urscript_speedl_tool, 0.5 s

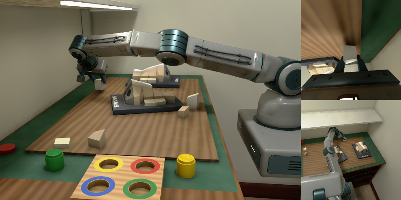R -222 273 1165, 14 71 69, -98 0 20, 34. Base. Camera 334, 0 30 95, 100 0 0

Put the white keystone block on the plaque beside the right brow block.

speedl(in_tool([-0.004, -0.187, -0.082, -0.16, 0.01, -0.20]), a=5)
rq_move(255)
set_base([0.000, 0.000, 0.000])
